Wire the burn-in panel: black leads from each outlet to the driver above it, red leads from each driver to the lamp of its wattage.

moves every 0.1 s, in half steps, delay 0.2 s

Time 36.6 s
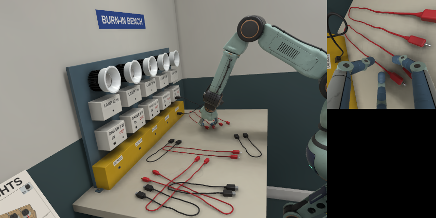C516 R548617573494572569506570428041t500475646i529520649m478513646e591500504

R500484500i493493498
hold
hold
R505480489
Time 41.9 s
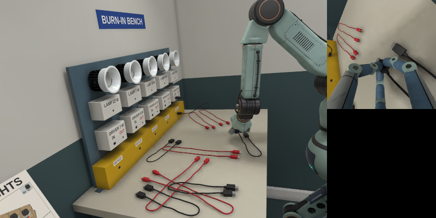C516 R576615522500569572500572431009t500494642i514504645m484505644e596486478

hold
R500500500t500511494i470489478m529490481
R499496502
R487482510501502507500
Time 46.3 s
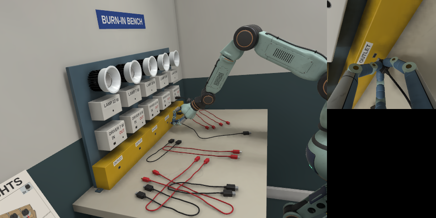C516 R503613572426557534552582476009t500493643i514504645m485505644e591509515

R488500503
R488500503
R490500504
R490498504
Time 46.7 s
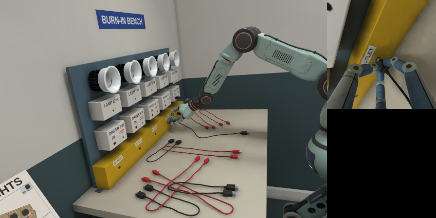C516 R500612574425556534551583476009t500493644i514504645m485506644e590511516

R487500505
R484502506
R482502507
R479502508
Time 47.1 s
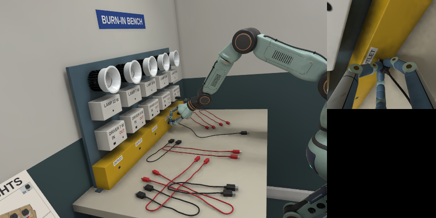C516 R498612574425557534551582475009t500494643i514505645m485507644e589512516

Rt500513491i472486481m526486483
Rt500513490
hold
Rt500512492
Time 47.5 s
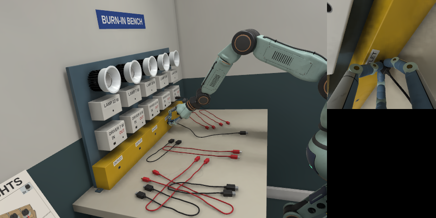C516 R497612575425557534551582475008t500496642i514506645m485507644e589513516

Rt500511493
R496502500
R503500499t500508495i478490487m521490488
Rt500503498i492497496m508497497
Rt500499500i501501500m499501500
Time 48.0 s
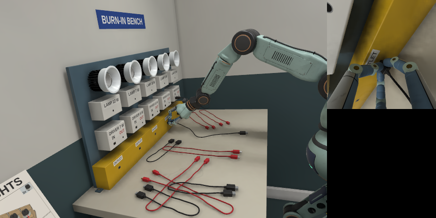C516 R497612575425557534551582475008t500496641i514504645m485506644e589513516

R500500500t500498500i502502500m498502500
hold
hold
Rt500492501i504503500m496503500
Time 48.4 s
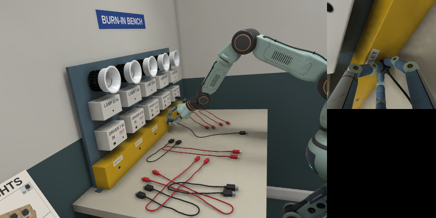C516 R497612575425556534551583476013t500494642i517506645m482508645e589513516

R505498498t500483503i506506500m494505501
R511496494t500484504i505506501m494505502
R518492493i502504501m498503501
R525488491t500496502m501500501
R535484484t500498501i500501501m502500501
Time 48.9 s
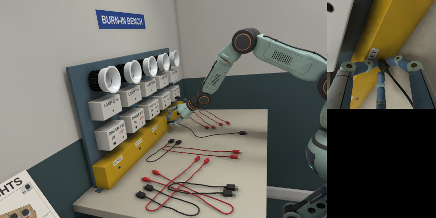C516 R498612574425556534551583476030t500480644i521510645m477512645e590512516

R545478480498500499500t500498501m501500501
R557476474489510495500
R565476469478522491500
R567480465464536487500
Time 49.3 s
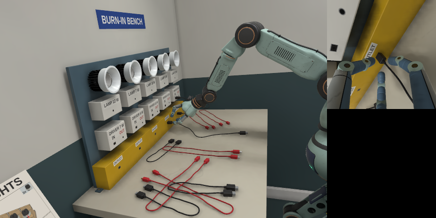C516 R506608571425556534551583475034t500476646i522512647m478513647e594505514

R565484465456548486500
R560486467455556488500
R554490469457560488500
R551492472460564487500
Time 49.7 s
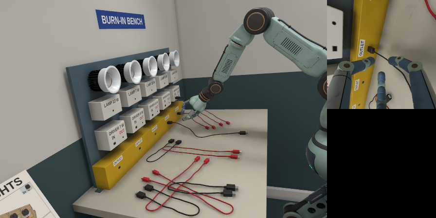C516 R520604564438570536546569444035t500475647i522513647m478513647e601492506

R548492473464564487500
R548494475469566487500
R548496475471570486500
R543496475475570487500
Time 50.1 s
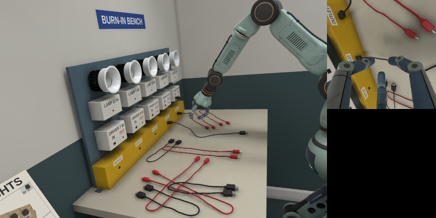C516 R533602557461585536516545412035t500475647i522513647m478513647e605486499

R542496479478570486500
R542498479480572485500
R542500477483572484500
R542500479486570481500
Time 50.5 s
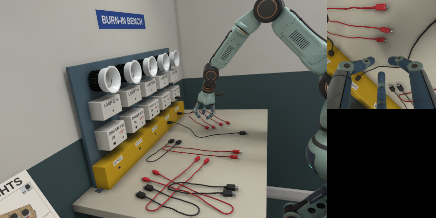C516 R543601552487594532471528408035t500475647i522513647m478513647e605484497

R541500480489572480500
R539502480492572477500
R539504480496570474500
R538506481498570473500
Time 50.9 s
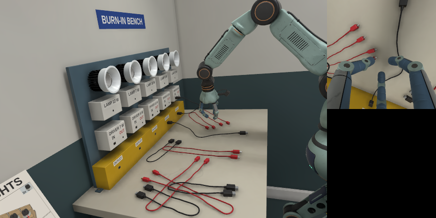C516 R552601548511597524435525428035t500475647i522513647m478513647e603487497

R538508481499568471500
R538510481501566466500
R536514483502562464500
R535516484504554465500
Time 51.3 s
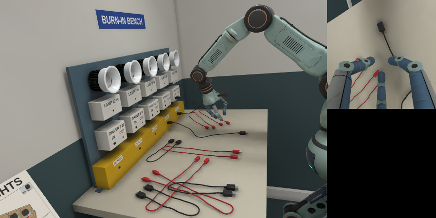C516 R563602542540592506412540475035t500475647i522513647m478513647e597493501

R532518485503546467500
R527522488502536470500
R522528490500528474500
R513526495501514483500
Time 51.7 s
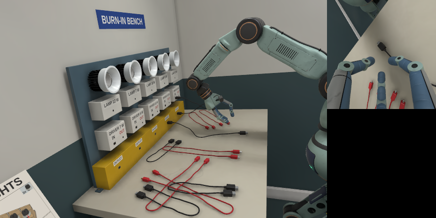C516 R570605538559580489420560509035t500475647i522513647m478513647e591503508

R508522497499504493500
R503514497499502497500
hold
hold
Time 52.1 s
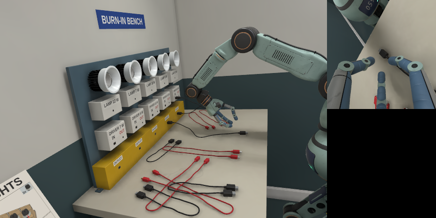C516 R575610536568570478433571522035t500475647i522513647m478513647e587511511

hold
hold
R518508494
R538516488
R546520485
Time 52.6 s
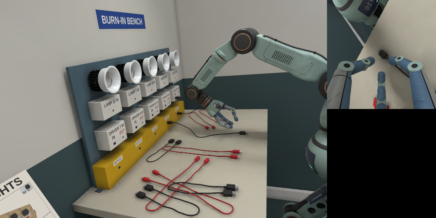C516 R575611536568570478434572522035t500475647i522513647m478513647e587512512

R541522485
R528524490
R516528494
R505526498
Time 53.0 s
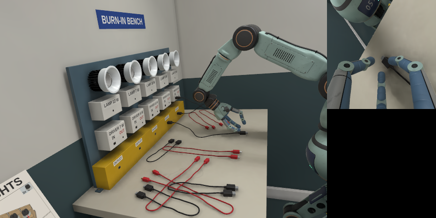C516 R584616532568570478434572522035t500475647i522513647m478513647e589509511

R500520500
R500514500
R500510500t500505500i496497500m505497500
R500506500
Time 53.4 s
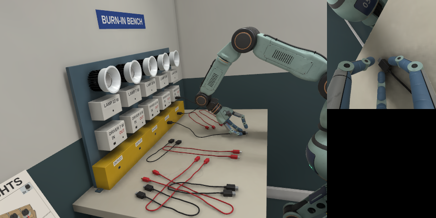C516 R585621532568570478434572522035t500475647i522513647m478513647e588511512

R500506500t500505500i495498500m505498500
R500506500t500505500i495498500m505498500
R500508500t500505500i495499500m505499500
R500508500t500505500i500502500m500502500
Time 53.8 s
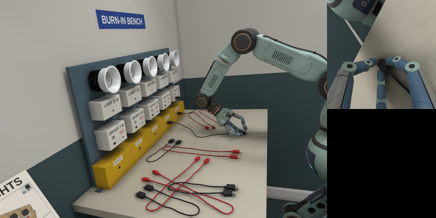C516 R585622532568570478434572522023t500480647i518509646m483509646e587512513

R501510498t500505500
R503510499t500505500
R503510499t500502499i497502500m504502500
Rt500510494i486496494m515496494
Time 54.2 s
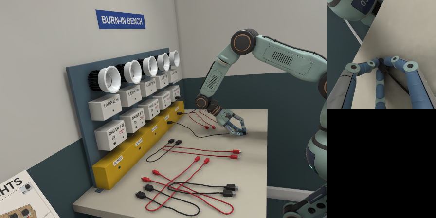C516 R585623532568570478434572522016t500486647i516505645m483505645e587513513

R503510499t500518488i475491486m525490486
Rt500523486i471489481m529489481
hold
R500500500t500520488
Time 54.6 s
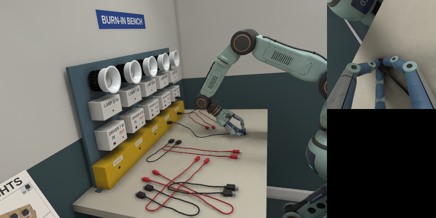C516 R585623532568569478434572522013t500488645i515503644m485503645e587513513

R500490500m529490481
R500474500t500517489
R500456500t500513492i471488480m530488480
R500444500
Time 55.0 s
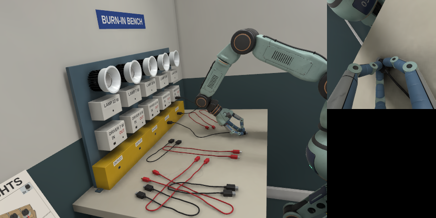C516 R586622532568569478434572522009t500494643i515504645m485504645e587512513

R500442500
R500464500t500512493i470489479m530488478
R500488500
hold
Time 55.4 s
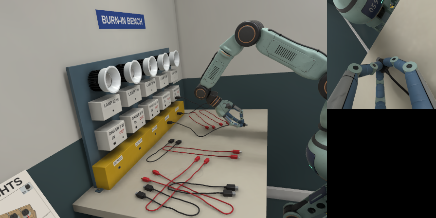C516 R585611532568570478434572522009t500494642i515504645m485504645e591505510

Rt500511494m531489478
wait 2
Ri469490479m532489478
R499502502
hold
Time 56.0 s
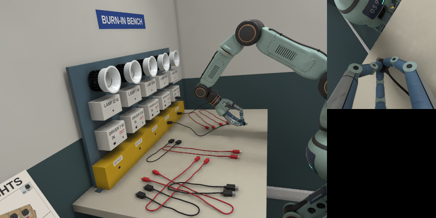C516 R585610532568570478434572522009t500494643i515504645m485504645e591504510

Rt500510494i468490478m532490477
hold
hold
R489484506503504508500
R477468512506510516500t500509495m533490477
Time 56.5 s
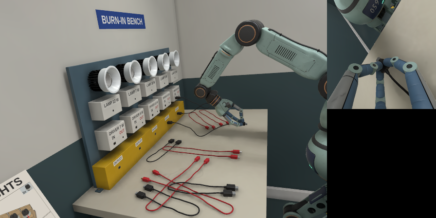C516 R585610532568570478434572522009t500494643i514505645m485505645e591504510

R469466517510524524500
R465470520512538529500
R462472523510548533500t500508496m533491477
R462474523507556534500
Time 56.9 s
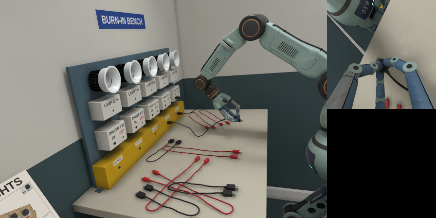C516 R580604535555579474429561535009t500494643i515505645m485505645e595499509

R462478523506560533500t500507496i468491477
R460480522505560530500
R460482522504562528500
R463484521500564526500
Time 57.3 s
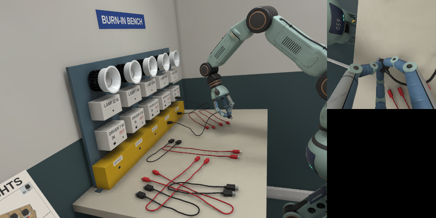C516 R570600540521591463438541567009t500494643i515505645m485505645e604493511

R464484519498564525500t500506497i467491477
R461486520497566523500m533491476
R461486520493564521500
R461488520490564519500t500505497
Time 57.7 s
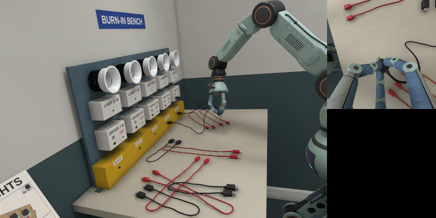C516 R561596544485592462471532590009t500494643i515505645m485505645e611488511

R461488520488566519500
R459488520489566517500t500505498
R457490519487564516500
R455490520485564515500i467492477
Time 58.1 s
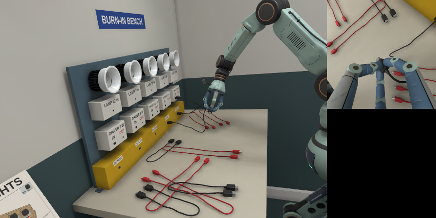C516 R552593549459586469507537593009t500494643i515505645m485505645e615485511

R452490521483566515500t500504498m534491475
R453490519480564516500i467492476
R450490520479564515500
R448490521477564514500
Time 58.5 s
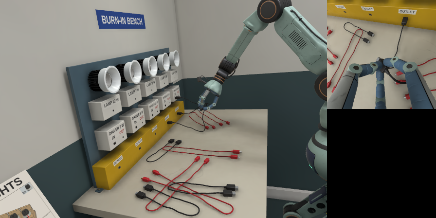C516 R542591554439578486544549575009t500494643i515505645m485505645e616484509

R446492520476562516500
R443492522474560515500i466492476
R440492524471560516500
R437494525471560516500
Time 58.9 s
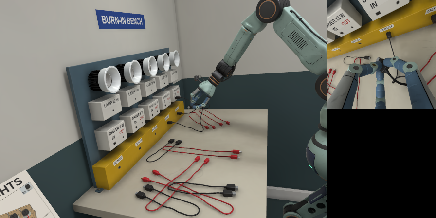C516 R529588560428569507567567533009t500493643i515505645m485505645e614484507

R438496524474552515500
R439496522479544515500
R443498522483532515500t500503499
R449502518489520511500
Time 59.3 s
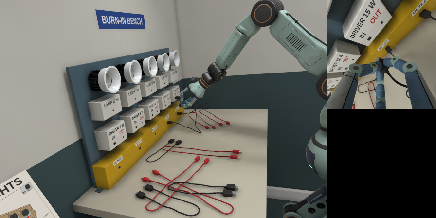C516 R516586567427563525563577490009t500493643i514505645m485505645e608487506

R461504514495510507500m535492474
R476504510500504504500
R488502503
Ri466492475
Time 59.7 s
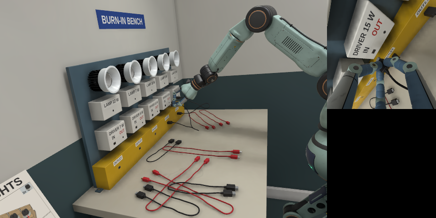C516 R507586571426561530556579476009t500493644i514505645m485505645e602492508

hold
hold
R494500504i465493475
R488502508
R486502507501500498500
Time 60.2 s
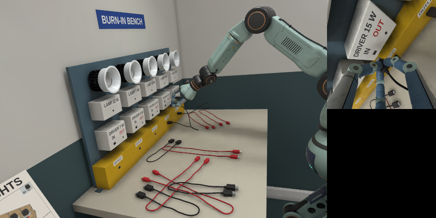C516 R505587571426560531555580477009t500493644i515505645m485505645e601493508

R486502507
R486502507
R487500505
R490500504
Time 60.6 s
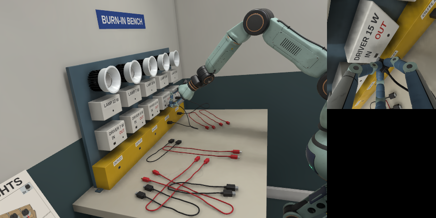C516 R502587573426560531556580477009t500493644i514505645m485505645e600495509

R490500504
R489500506
R490500504
R487500505
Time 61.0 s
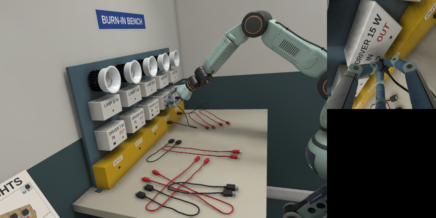C516 R500587574426560531556580477009t500493644i514505645m485505645e598497510

R484502506
R482504507
R480504507i466491475
R482504507
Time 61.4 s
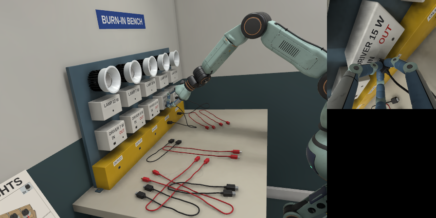C516 R498587575427560531556580477009t500495643i514507645m485506645e598498510

Rt500513490i473486481m528486481
hold
hold
R497504501t500511493i472486481
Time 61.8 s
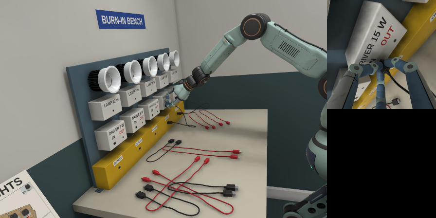C516 R497587575427560531556580477008t500496642i514507645m485506645e597499510

R503502497t500508495i478489487m523490487
R503502497t500503498i492497496m508497496
Rt500499500i500501500m499501500
Rt500498500i502503500m498503500
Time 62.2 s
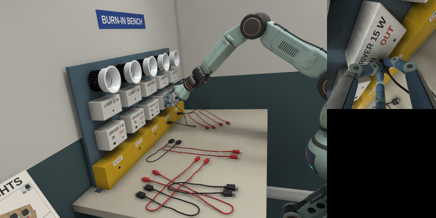C516 R498587575426560531556580477008t500495642i515505645m485505645e597498510

hold
hold
R502500501t500492501i504504500m496503500
R505498498t500485503i506506501m495505501
R510494496t500483504m495505501
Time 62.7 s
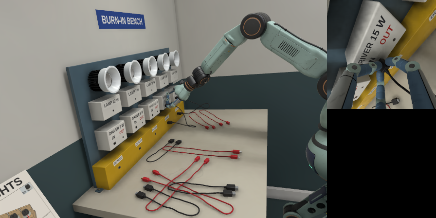C516 R498587575426560531556580477014t500493642i518507645m483507645e597498510

R518490493t500489503i501502501m498503501
R525486491
R534484486
R545478480
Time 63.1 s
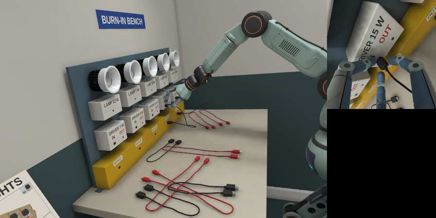C516 R500586574426560531555580477034t500476646i523513646m478512646e599496509

R563476475
R571478471m500501500
R548488479
hold
